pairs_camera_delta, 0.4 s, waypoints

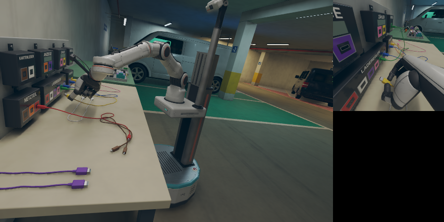R -486 -63 893, -67 74 12, -23 -36 90, 1, tips 27 50 154, 26 81 157, 9 64 89, -14 61 79, -31 59 72. Base. Camera 1210, 18 -93 -31

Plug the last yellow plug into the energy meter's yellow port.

position x=-7 y=+40 z=-1 rotation rx=-0.8 ry=-0.3 rz=+0.1 grip=-1 thumb thumb_x=+1 thumb_y=+19 thumb_z=-9 index index_x=+4 index_y=-17 index_z=-10 middle middle_x=+0 middle_y=+0 middle_z=+0 ring ring_x=+0 ring_y=+0 ring_z=-1 little little_x=+1 little_y=+0 little_z=+0 | base forward=+0 left=+0 turn_left=+0.0
